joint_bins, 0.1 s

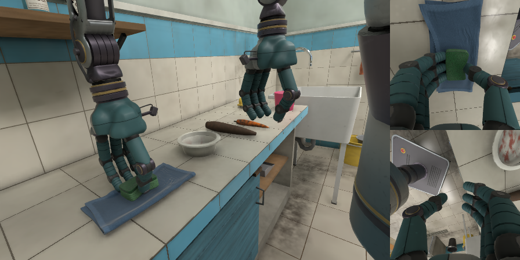R joints -56 53 -15 120 -4 23 26, 403 199 175, 0 0 -100, 91 41 0, 44, tips 0 -38 232, 37 35 235, 0 35 234, -37 35 234. L joints 58 35 -5 116 -18 17 -5, 287 644 48, -2 -8 -100, -76 -64 7, 47, tips 0 38 231, 37 -35 234, 0 -37 234, -37 -35 234. Torso joints 221. Camera -220 506 343, 95 -8 -31, -11 -99 -8

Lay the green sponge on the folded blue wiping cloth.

128 128 128 128 128 128 128 56 128 128 128 128 128 128 128 128 128 128 128 128 128 128 128 128 128 128 128 72 128 135 129 128 122 128 128 122 128 128 122 128 128
